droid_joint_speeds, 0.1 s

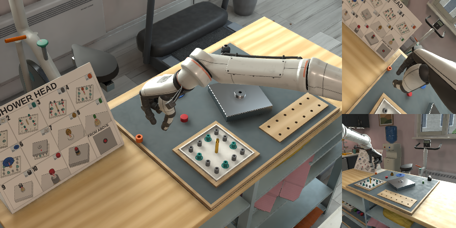R joints -24 17 86 -25 49 6, 683 270 971, -2 -1 -100, 98 19 -2, 8, tips 21 46 177, 22 88 179, 9 62 105, -14 57 94, -30 56 85. Torso joints 373. Base. Camera -118 938 2008, 54 -48 -69, -67 -75 0

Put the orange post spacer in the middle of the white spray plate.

[-0.15, 0.49, -0.60, -0.47, 0.25, 0.61, 0.93, 0.000, 0.000, 0.000, 0.000, 0.000, 0.000, 0.000, 0.000, 0.000, 0.000, 0.000, 0.000, 0.000, 0.000, 0.000, 0.000, 0.000, 0.000, 0.00]
